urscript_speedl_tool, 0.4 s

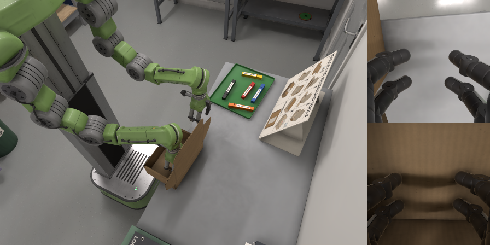R -120 1082 502, 1 100 0, 49 0 87, 59, tips 18 -37 146, 18 37 147, -18 38 147, -18 -39 147. L -8 998 700, 0 100 -1, 53 1 85, 43, tips 18 30 147, 18 -29 147, -18 -29 147, -18 29 147. Base. Camera 1900, -7 83 55, 100 9 0

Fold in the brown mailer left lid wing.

speedl(in_tool([-0.001, 0.001, 0.000, 0.00, 0.00, 0.00]), a=5) # right
rq_move(126) # right
set_thumb([0.000, 0.000, 0.000]) # right
set_index([0.000, 0.000, 0.000]) # right
set_middle([0.000, 0.000, 0.000]) # right
set_ring([0.000, 0.003, -0.001]) # right
speedl(in_tool([-0.140, 0.078, 0.015, 0.00, 0.00, 0.00]), a=5) # left
rq_move(122) # left
set_thumb([0.000, 0.009, 0.000]) # left
set_index([0.000, -0.009, 0.000]) # left
set_middle([0.000, -0.009, 0.000]) # left
set_ring([0.000, 0.009, 0.000]) # left
set_base([0.000, 0.000, 0.000])
